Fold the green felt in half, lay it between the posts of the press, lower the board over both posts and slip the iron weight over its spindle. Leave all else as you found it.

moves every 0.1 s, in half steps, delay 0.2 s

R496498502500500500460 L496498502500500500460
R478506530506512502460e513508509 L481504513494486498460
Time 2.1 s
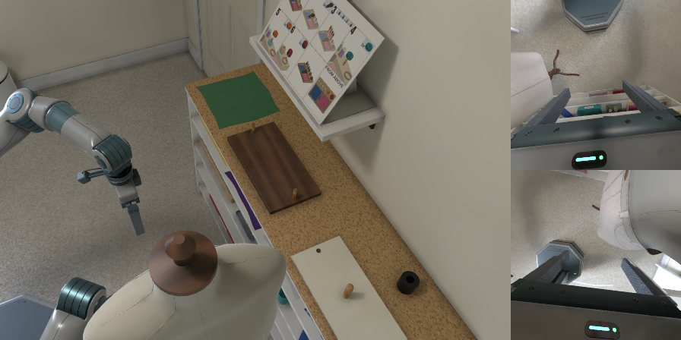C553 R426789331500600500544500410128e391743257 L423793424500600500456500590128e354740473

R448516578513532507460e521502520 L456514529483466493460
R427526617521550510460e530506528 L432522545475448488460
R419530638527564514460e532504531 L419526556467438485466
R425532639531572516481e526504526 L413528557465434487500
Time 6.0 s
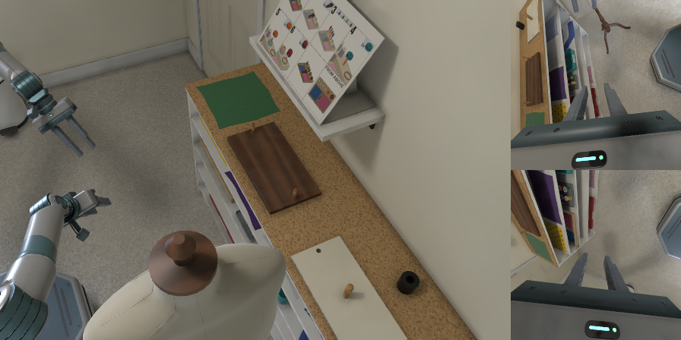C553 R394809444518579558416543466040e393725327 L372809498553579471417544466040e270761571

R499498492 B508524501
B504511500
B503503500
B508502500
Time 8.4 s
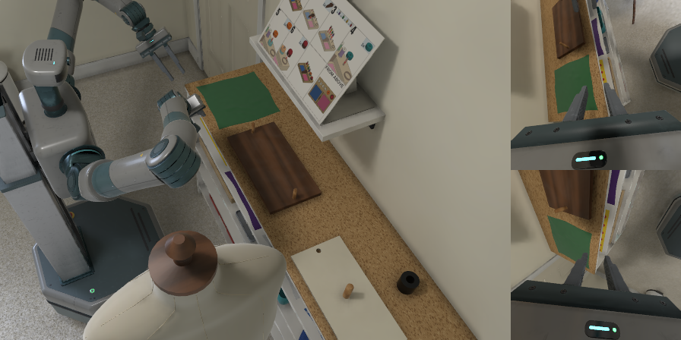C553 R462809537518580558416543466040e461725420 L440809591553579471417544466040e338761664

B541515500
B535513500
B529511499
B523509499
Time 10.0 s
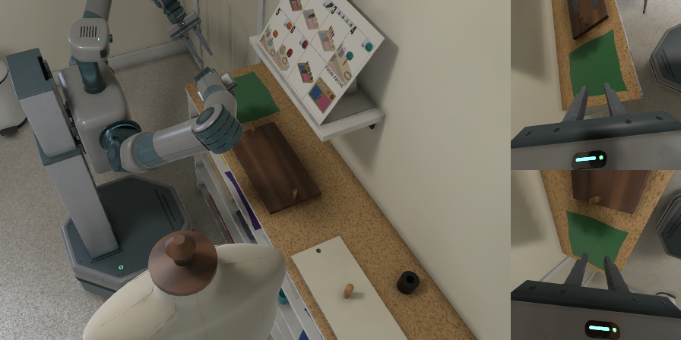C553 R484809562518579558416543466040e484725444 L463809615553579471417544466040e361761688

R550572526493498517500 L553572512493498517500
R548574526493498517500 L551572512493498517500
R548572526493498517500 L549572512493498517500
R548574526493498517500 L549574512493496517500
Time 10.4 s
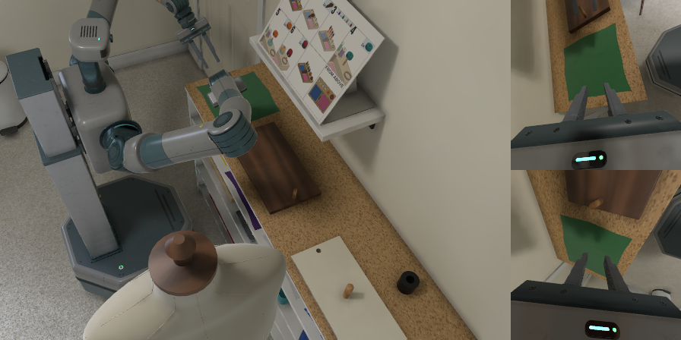C553 R491819565511583555414535464040e493733448 L470819617547583468413535464040e368763688

R550574528493498517500 L549574512493496517500e569522493
R550574528493498517500 L551574512493496517500e573524490
R546570526493498515500 L547570512493498517500e565524491
R533550517495498512500 L534550507e551522492
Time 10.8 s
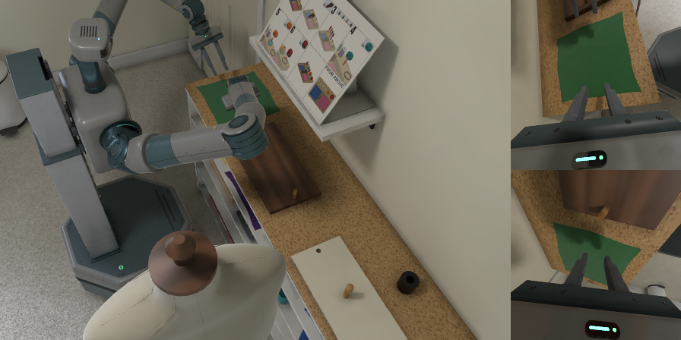C553 R499831570501586551411524461040e501743454 L478831619539586465411525462040e379766688

L518528503
R506508502
hold
hold
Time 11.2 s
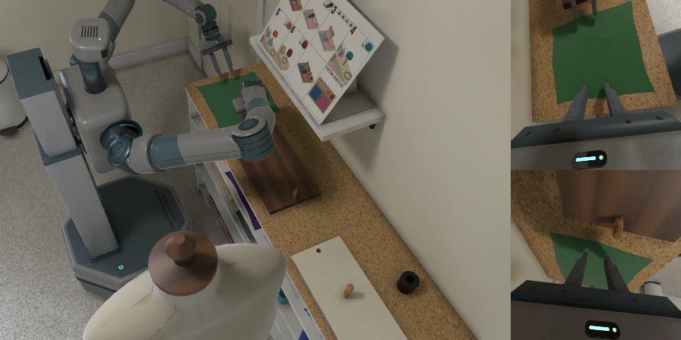C553 R505839573495587549410517460040e506751459 L484839620533587463410517461040e387770686

hold
hold
hold
R498500500500502504500 L498500500498500504500
R498504500497502512500 L500502500495500512500
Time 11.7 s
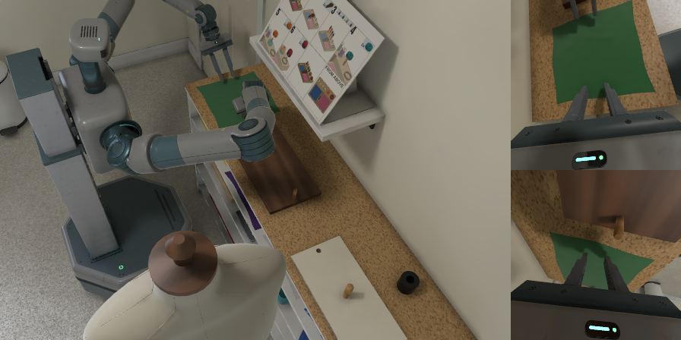C553 R505839573495587549410517460040e507751459 L484839620533587463410518461040e388770686

R498508498493502517500 L500506500493500517500
R500510498490500521500 L502508500490498521500
R500510498490500521500 L500510500490498521500
R498510500493500517500 L498512500493500517500
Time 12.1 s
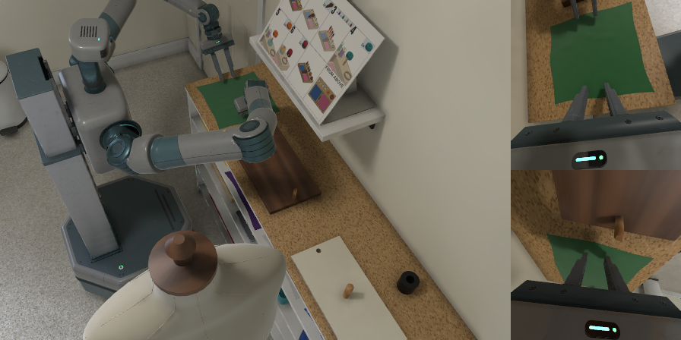C553 R505840573490588547409511461040e508753460 L484839620528588461409511460040e389770686

R498510500495500512500 L498512500495500514500
R498510500e505510510 L498512500
R498512498 L498512500
R498514498 L498512500
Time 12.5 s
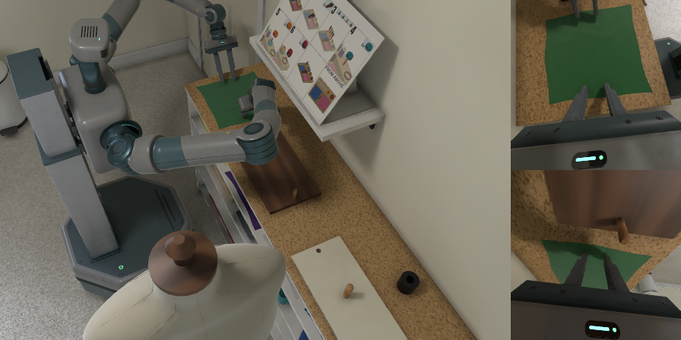C553 R505841573482588544408501460040e510758462 L484842620519588458409501460040e394772685

R498512498 L498512498
R498498498 L498498498
hold
hold
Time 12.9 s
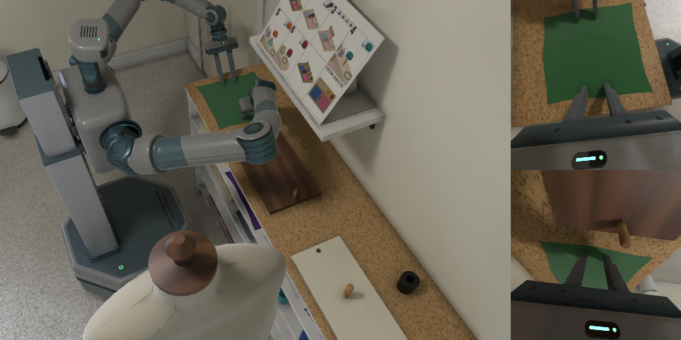C553 R505843573482588544408500460040e510758462 L484843621519588457409500459040e394773685

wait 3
R498502500 L500502500
R498504500 L500504500
hold
R498504500500500500490 L498504500500500500490
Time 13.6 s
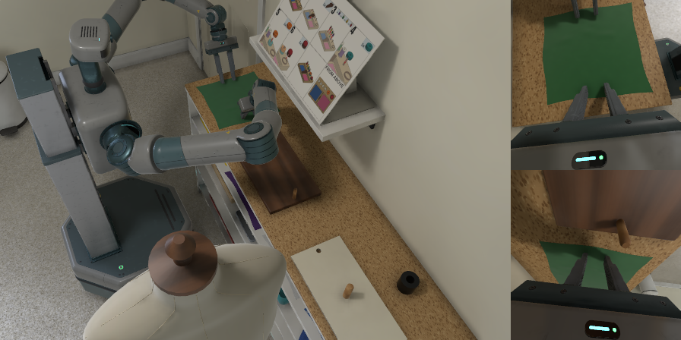C553 R505843573481588543408500460040e510758462 L484843621519588457409500459040e394773685

hold
R500504500500500500490 L498504498500500500490
R500504500500500500490 L498504500500500500490
R500504500500500500490 L498504500500500500490
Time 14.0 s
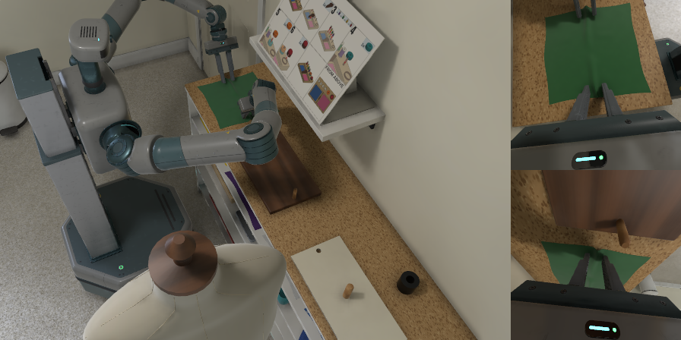C553 R505843573481588543408500460021e510758462 L484843621519588457409500460022e394773685

L500504500500500500490
R500504500500500500494 L500504498500500500493
R500504500500500500494 L500504500
L498504500500500500495
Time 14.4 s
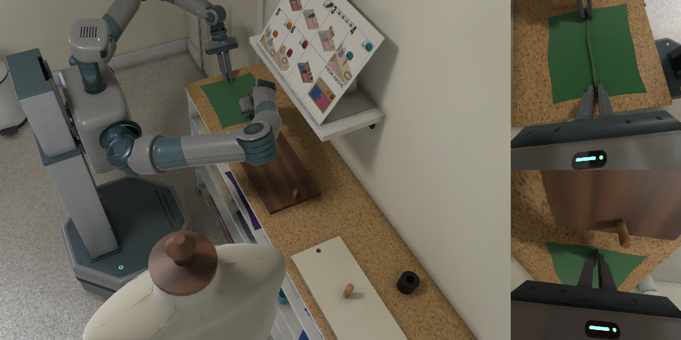C553 R505843573481588544408500460002e510758462 L484843621519588457409500460003e394773685

hold
L500504498
R500504498
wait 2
R496490498505500486500 L496490498507500489500
R494476496510500473500 L492476495512500475500
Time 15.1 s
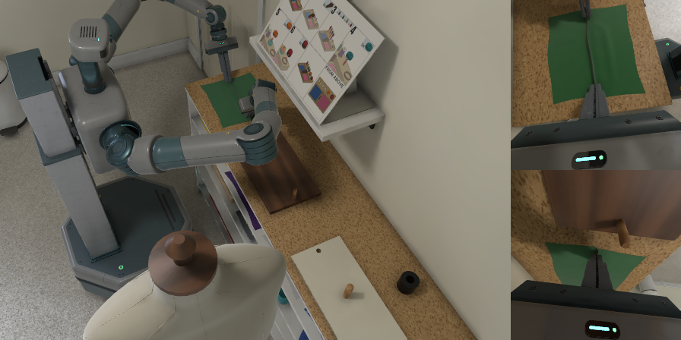C553 R505843573481588544408500460002e510759462 L484843621519588457409500460002e394773685

R490460495515500463500 L488460495517500465500
R487446493517500459500e468440471 L485448493519500459500
R485434493517500459500e471450466 L485434491519500459500
R485422493519500459500e467450463 L485422491519500459500
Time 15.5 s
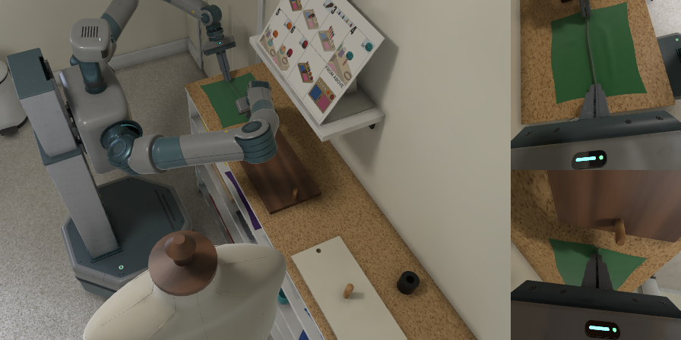C553 R505841572491588547409511460002e508753460 L484841620528588461409511460002e390771686

R483400493519500459500 L485400491517500459500
R481382492519500459500 L483382491517500459500e436458499
R481370492517500461500 L481370490517500459500e438456495
R481366490517500461500 L481364490519500461500e440456495
